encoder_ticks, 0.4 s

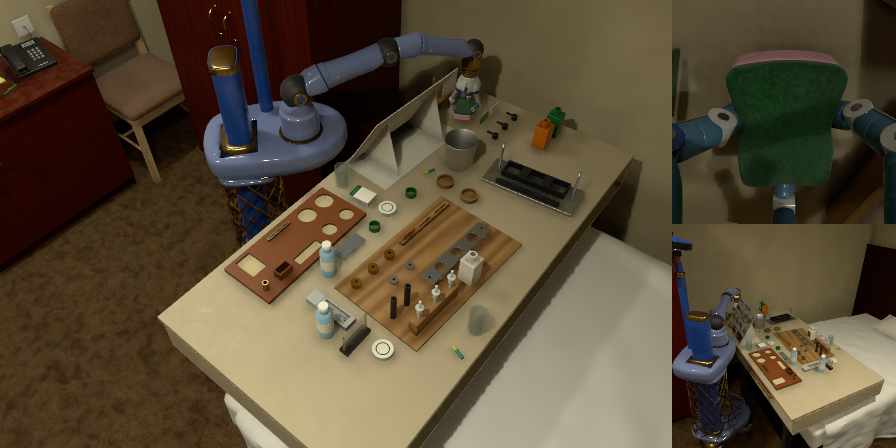R joints -12 71 -8 35 8 74 -116, 703 113 905, 0 1 -100, -55 84 1, 56, tips 0 -35 147, 32 19 148, -31 18 147. Torso joints 576. Base. Camera 72 -1705 2332, 4 67 -74, 99 -11 -5
1912,2857,1962,2448,2140,2886,729,56,0,-35,147,32,19,148,-31,18,147,576,0,0,2048

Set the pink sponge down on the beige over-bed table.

1912,2859,1962,2451,2140,2881,729,40,0,-30,146,26,15,146,-26,16,146,576,0,0,2048
